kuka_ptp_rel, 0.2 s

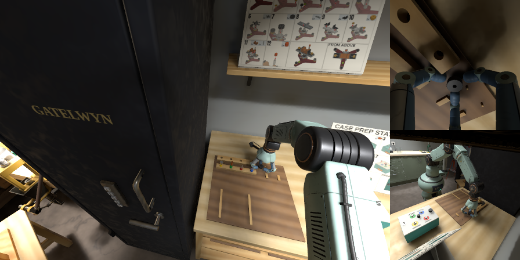R joints 3 52 73 0 49 64, 605 -38 871, -1 0 -100, 38 -93 0, 33, tips 0 -25 133, 21 12 133, -21 12 133. Torso joints 305. Base. Camera 53 227 1567, 74 15 -65, 20 -98 0

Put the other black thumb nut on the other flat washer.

GRIP(31.7)
SET_thumb({thumb_x 0.0, thumb_y 2.7, thumb_z -0.2})
SET_index({index_x -1.9, index_y -1.5, index_z 0.0})
SET_middle({middle_x 2.0, middle_y -0.9, middle_z 0.0})
